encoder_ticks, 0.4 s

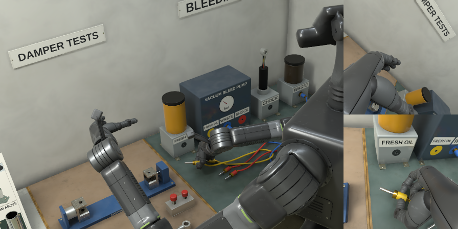R joints 34 25 -56 88 3 -79 114, 531 -154 34, 28 28 -92, 58 -81 -7, 2, tips 16 35 105, 19 59 108, 6 45 63, -10 42 56, -22 41 51. L joints 38 25 -9 95 68 -61 66, 589 141 387, 14 -97 -17, -96 -18 21, 96, tips 15 12 123, 21 -106 124, 4 -106 125, -13 -107 122, -28 -104 102. Torso joints 397. Base. Camera -274 889 1124, 55 -63 -54, -79 -61 -8
2433,2330,1413,3050,2085,1151,3350,2,16,35,105,19,59,108,6,45,63,-10,42,56,-22,41,51,2484,2332,1948,3123,2818,1354,2794,96,15,12,123,21,-106,124,4,-106,125,-13,-107,122,-28,-104,102,397,0,0,2048

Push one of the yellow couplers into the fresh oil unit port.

2457,2243,1464,2967,2062,1001,3489,0,20,54,94,23,39,94,6,45,63,-11,43,56,-21,41,52,2484,2332,1948,3124,2818,1354,2793,96,15,12,123,21,-106,124,4,-106,125,-13,-107,122,-28,-104,102,397,0,0,2048
